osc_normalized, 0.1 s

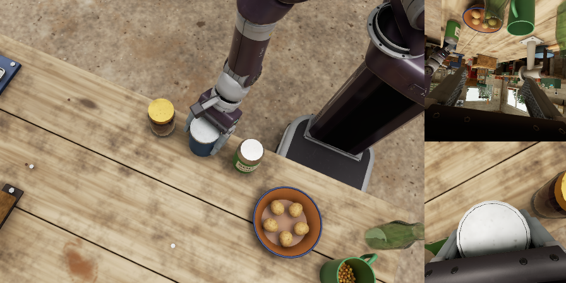R 322 -472 74, 46 -14 -88, -30 -95 0, 78. L 364 47 285, 39 -77 -51, 90 43 5, 94. Camera 623 -392 901, -34 -6 -94, -40 91 8

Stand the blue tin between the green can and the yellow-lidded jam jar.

[-0.003, -0.003, -0.020, 0.000, 0.000, 0.000, -0.45, 0.000, 0.000, 0.000, 0.000, 0.000, 0.000, -1.00]
